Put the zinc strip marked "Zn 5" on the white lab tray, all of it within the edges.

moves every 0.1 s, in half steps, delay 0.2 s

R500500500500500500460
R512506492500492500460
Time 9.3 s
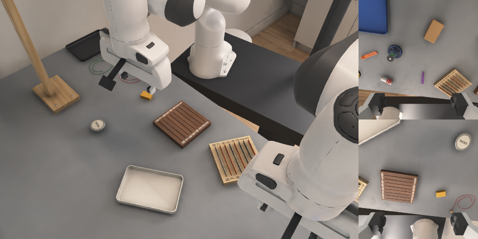C551 R472638392500600500418500557080e528542487 L547629298500600500418500557080e645551364

R530514483500482500460
R555524471500472500500
R573534462500468500460
R581540456500466500460
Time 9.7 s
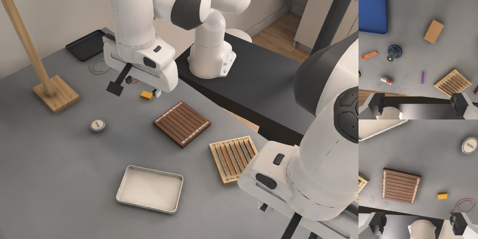C551 R478641388500600500411500546057e527542486 L547629298500600500418500557080e645551364

R581542456500466500470
R581542458498466500500
R581542456498466500500
R581544456500466500500
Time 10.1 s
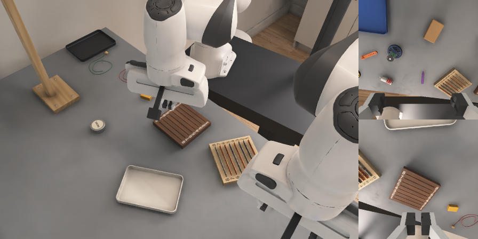C551 R497651378500600500402500521007e526543478 L547629298500600500418500557080e645551364

R579546456500466500500
R573546460498466498500
R567542464498466498500
R555536471498470500500
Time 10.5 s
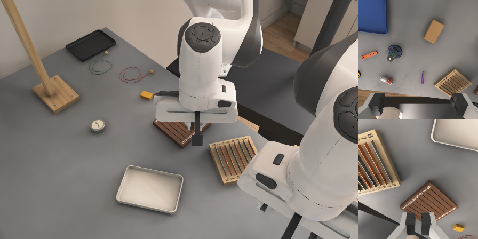C551 R514661369500600501400500494007e524545467 L547629298500600500418500557080e645551364

R541528479498474500500
R522516487498484500500
hold
R500500500500500498500
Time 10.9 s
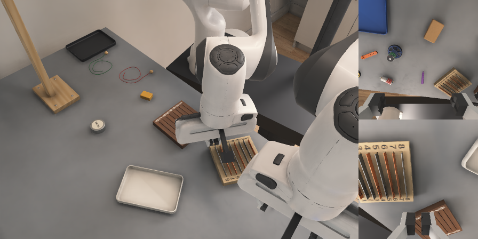C551 R523667364500600500403500476007e523547460 L547629298500600500418500557080e645551364

hold
R500500500
R510506512
R521518531 L500500500
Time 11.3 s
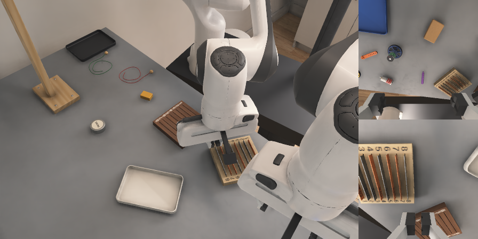C551 R523667364500600500403500475007e523547459 L547629298500600500418500557080e645551364

R533530547
R541538555
R539544553
R533548547500498500500
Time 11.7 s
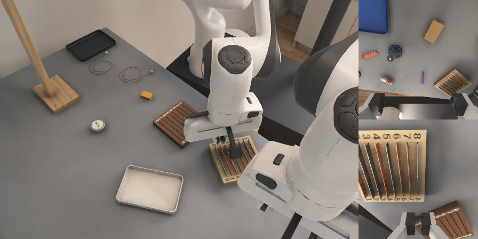C551 R530673373500600500403500475007e525546462 L547629298500600500418500557080e645551364

R525544535
R517536524
R510522512
hold
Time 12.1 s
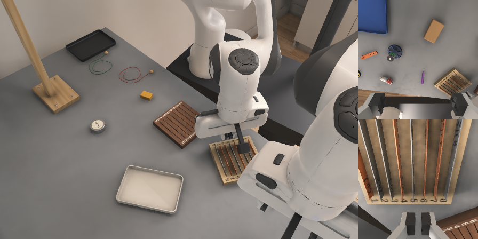C551 R536682381500600500403500475007e525547459 L547629298500600500418500557080e645551364

R500500500
hold
hold
R500506500
R500514500
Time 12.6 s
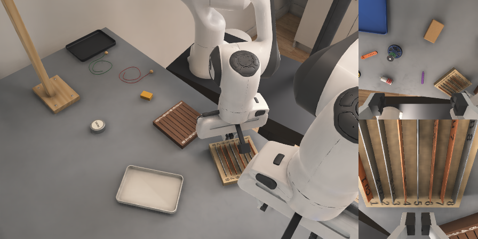C551 R536683382500600500403500474007e525548458 L547629298500600500418500557080e645551364

R500518498
R500514498
R502508496
R502504492
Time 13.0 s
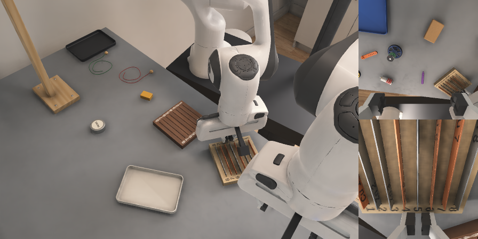C551 R536686381500600500403500475007e524549455 L547629298500600500418500557080e645551364

R502502492
R502500494
hold
R500500498
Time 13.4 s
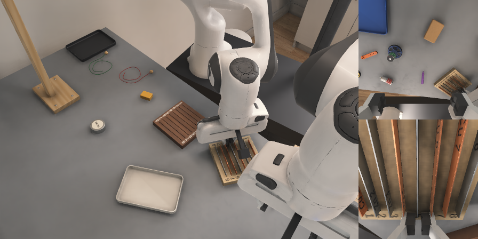C551 R537687380500600500403500475007e524550454 L547629298500600500418500557080e645551364

R500500498500500500493
hold
hold
hold
hold
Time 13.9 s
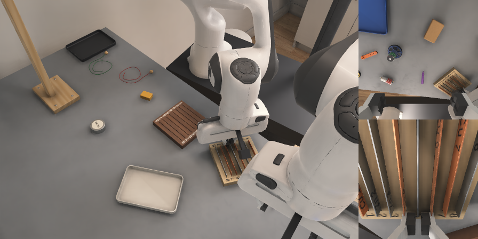C551 R537687380500600500403500474000e524550454 L547629298500600500418500557080e645551364

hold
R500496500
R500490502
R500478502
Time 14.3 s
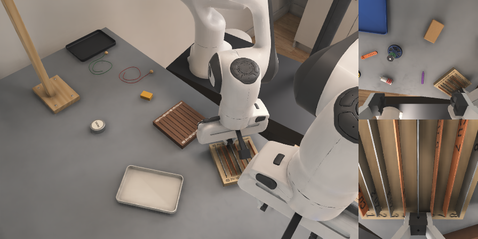C551 R537686379500600500403500475000e524549454 L547629298500600500418500557080e645551364

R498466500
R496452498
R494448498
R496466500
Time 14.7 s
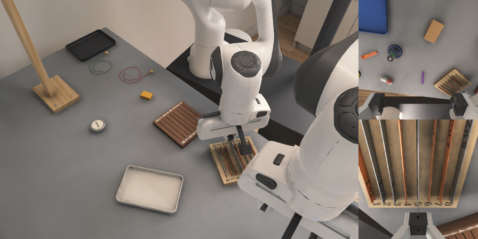C551 R536679380500600500403500475001e526547461 L547629298500600500418500557080e645551364

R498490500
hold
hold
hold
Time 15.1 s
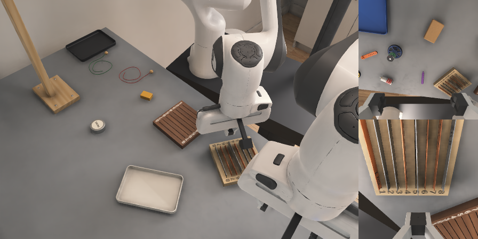C551 R536675379500600500403500475000e527545465 L547629298500600500418500557080e645551364

R504504486500500500520
R509508470500498500500
R513516454
R515522446500498500500
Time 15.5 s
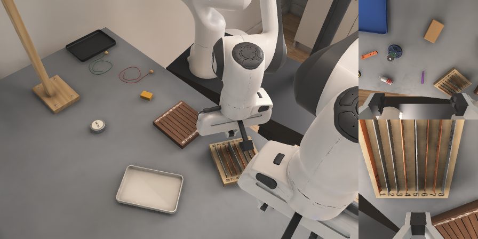C551 R537676376500600500403500474000e526546461 L547629298500600500418500557080e645551364

R515524454
R511520468498498500500
R504512484
hold
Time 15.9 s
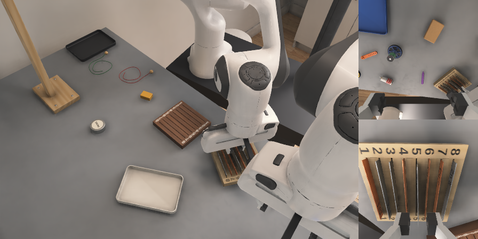C551 R540680367500600501404500473020e524551451 L547629298500600500418500557080e645551364

hold
hold
R500510500
R500520500
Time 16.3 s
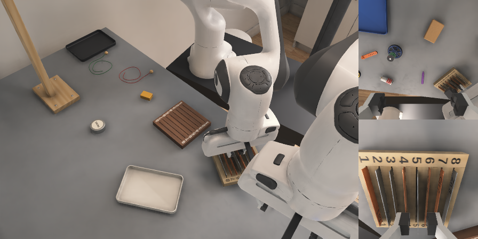C551 R540681366500600500404500472020e524551450 L548629298500600500418500557080e645551364

R500518500
R502508500
hold
R500502500
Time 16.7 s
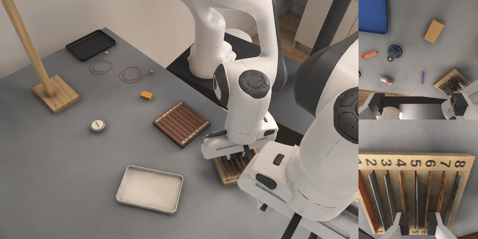C551 R540684366500600500404500473020e523553448 L547629298500600500418500557080e645551364

hold
R500500500500500500480
hold
hold
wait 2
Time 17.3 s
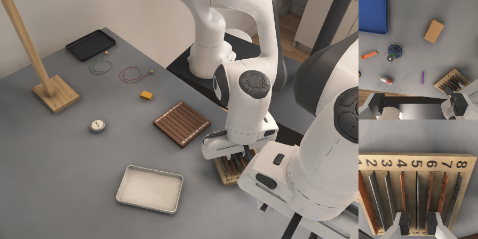C551 R540684366500600500404500473020e523553448 L547629298500600500418500557080e645551364

hold
R500496500
R500490500
R498476500
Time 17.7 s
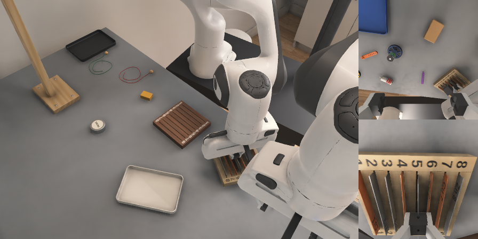C551 R540684366500600500404500473000e523553448 L547629298500600500418500557080e645551364

R494462498
R494462498
R496482500
hold
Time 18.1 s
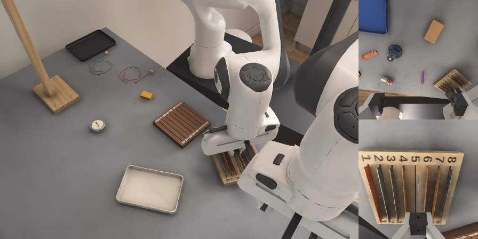C551 R539677366500600500404500472000e524550453 L547629298500600500418500557080e645551364

R500500498
hold
R488496496500494502500
R468492487498482504500
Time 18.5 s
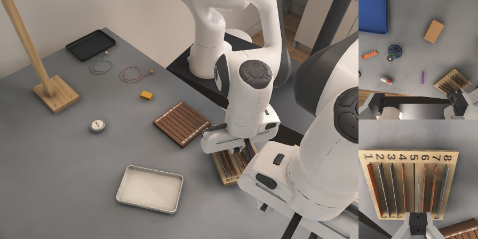C551 R539677366500600500404500473000e524550453 L547629298500600500418500557080e645551364

R443486476496474506500
R423484468494470506500
R409486462494468506500
R407492461494466506500
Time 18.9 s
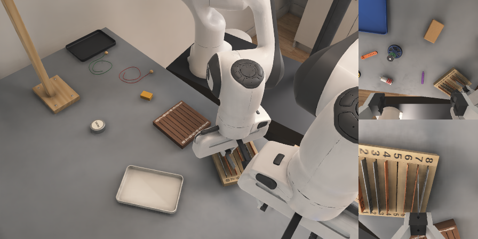C551 R530675362497600498409496458000e523550453 L547629298500600500418500557080e645551364

R407494461494466506500
R407496461494468508500
R407502461494470508500
R409508462494468506500
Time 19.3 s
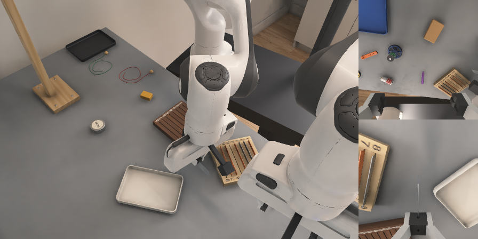C551 R506673352493599491426489433000e515552450 L547629298500600500418500557080e645551364

R411514464494468506500
R421518468494468508500
R437520474494472508500
R455522481494476506500
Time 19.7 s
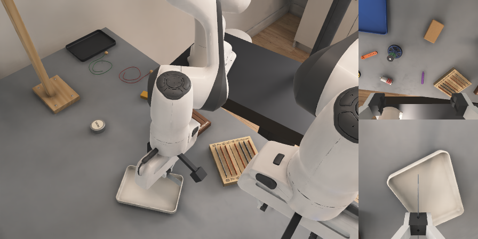C551 R487675344491599486446483417000e506558444 L547629298500600500418500557080e645551364

R474518487494484502500
hold
hold
hold
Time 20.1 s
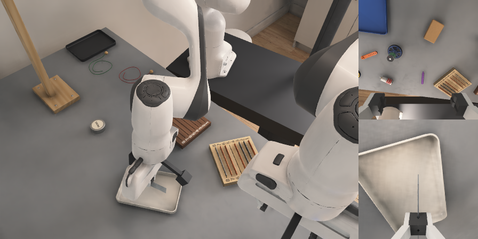C551 R480679341491598481458479412000e502561442 L547629298500600500418500557080e645551364

hold
R502518498
R504534498
R504540498
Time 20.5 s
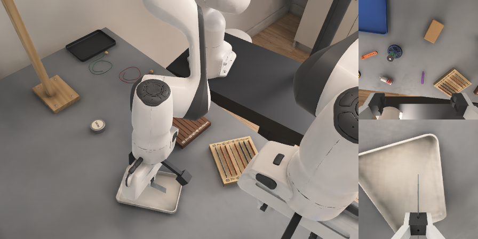C551 R481680341491598481457479412000e502562441 L548629298500600500418500557080e645551364

R504530498500500502500
R504520498
R502512500
hold
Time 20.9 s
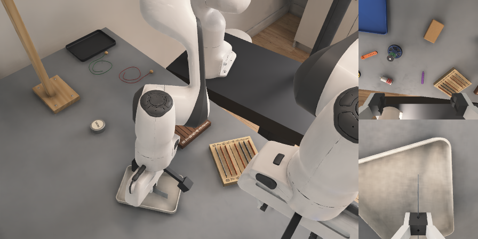C551 R481687341490598481457479412000e501565437 L547629298500600500418500557080e645551364

hold
R500500500
hold
R500502500500500500534
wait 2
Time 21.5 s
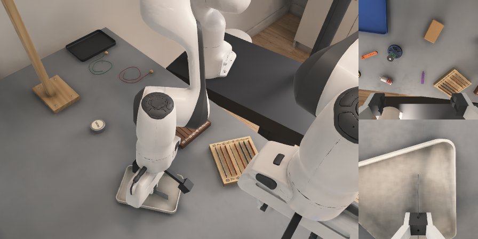C551 R482688341490598481457479412000e501565437 L547629298500600500418500557080e645551364

hold
hold
hold
R500496500500500500540
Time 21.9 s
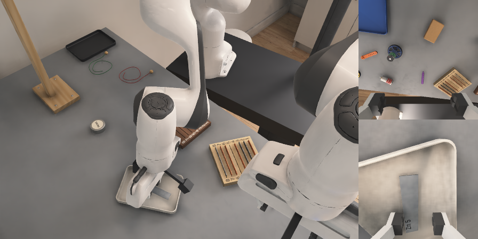C551 R482688341490598481457479412034e501565437 L547629298500600500418500557080e645551364

R500476500500500500540
R500452500500500500525
R500428500
R500414500
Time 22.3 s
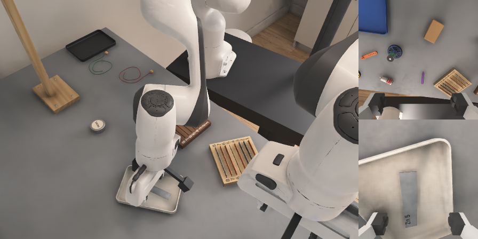C551 R481682341490598481457479412080e502563440 L547629298500600500418500557080e645551364

R500416500
R500434500
R500466500
R500488500
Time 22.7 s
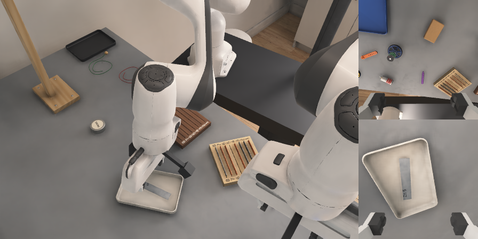C551 R482665341490598481457479412080e506556448 L547629298500600500418500557080e645551364

hold
hold
hold
hold
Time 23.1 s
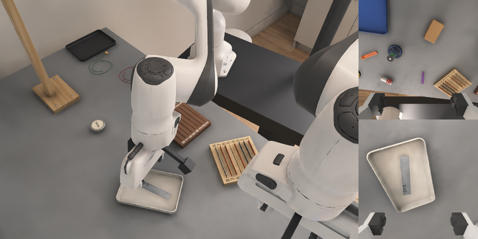C551 R482664341490598481457479412080e506555449 L547629298500600500418500557080e645551364

hold
hold
hold
hold
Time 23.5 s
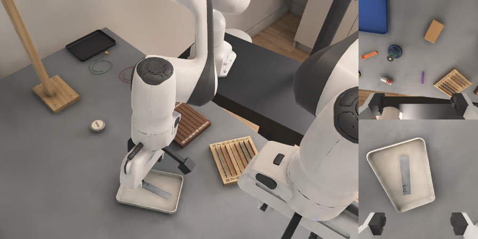C551 R482664341490598481457479412080e506555449 L547629298500600500418500557080e645551364

hold
hold
hold
hold
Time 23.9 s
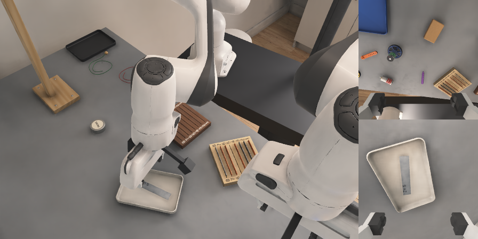C551 R482664341490598481457479412080e506555449 L547629298500600500418500557080e645551364

done
